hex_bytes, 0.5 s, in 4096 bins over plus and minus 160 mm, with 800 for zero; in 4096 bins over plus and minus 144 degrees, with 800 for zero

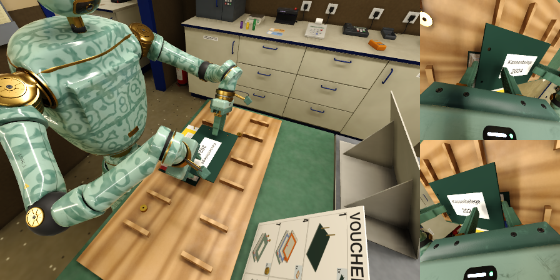R -44 506 374, 24 89 39, -37 45 -81, 52. L 39 505 545, -16 89 -43, -39 -45 -80, 51. Base. Camera 609, 1 72 70, 100 -2 0

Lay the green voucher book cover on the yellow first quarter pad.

4F77FF8348008008008B050C7C48298028008078C7800800800
